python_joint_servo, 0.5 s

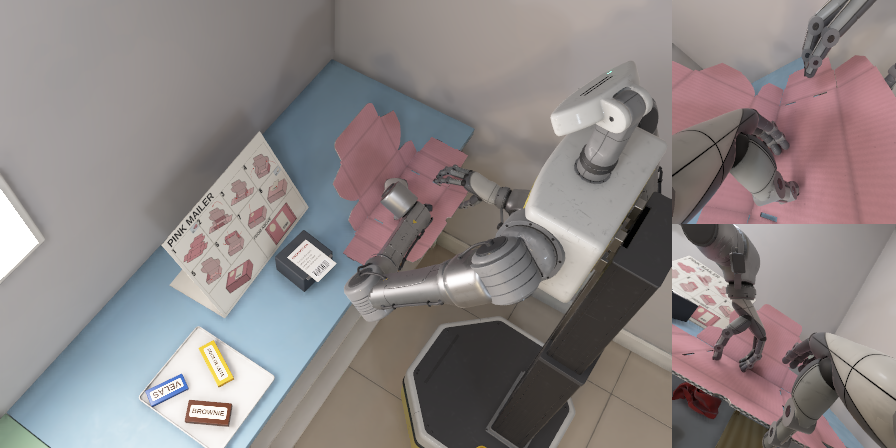R joints -35 1 -15 102 -14 12 12, 391 -215 836, 68 12 -72, 73 3 69, 100, tips 9 -10 133, 24 106 135, 7 107 135, -12 107 131. L joints 38 18 -83 86 17 -42 39, 497 -105 799, 0 0 -100, -56 83 -1, 50, tips 13 -18 134, 24 -84 136, 6 -84 135, -11 -84 131. Torso joints 891. Base. Camera -19 916 2527, 31 -43 -85, -80 -60 1
right.servo_j([-0.616, 0.015, -0.256, 1.784, -0.243, 0.208, 0.216])
right.gripper.move(0.100)
right.move_thumb(0.009, -0.010, 0.133)
right.move_index(0.024, 0.106, 0.135)
right.move_middle(0.007, 0.107, 0.135)
right.move_ring(-0.012, 0.107, 0.131)
left.servo_j([0.672, 0.307, -1.453, 1.508, 0.299, -0.734, 0.681])
left.gripper.move(0.050)
left.move_thumb(0.013, -0.018, 0.134)
left.move_index(0.024, -0.084, 0.136)
left.move_middle(0.006, -0.084, 0.135)
left.move_ring(-0.011, -0.084, 0.131)
torso.move(0.891)
base.move(0.000, 0.000, 0.000)

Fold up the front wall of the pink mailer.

right.servo_j([-0.505, 0.153, -0.345, 1.980, -0.225, -0.318, 0.369])
right.gripper.move(0.083)
right.move_thumb(0.010, 0.001, 0.134)
left.servo_j([0.660, 0.300, -1.455, 1.484, 0.290, -0.719, 0.681])
left.gripper.move(0.051)
left.move_thumb(0.013, -0.019, 0.134)
left.move_index(0.025, -0.087, 0.136)
left.move_middle(0.006, -0.085, 0.136)
left.move_ring(-0.011, -0.085, 0.131)
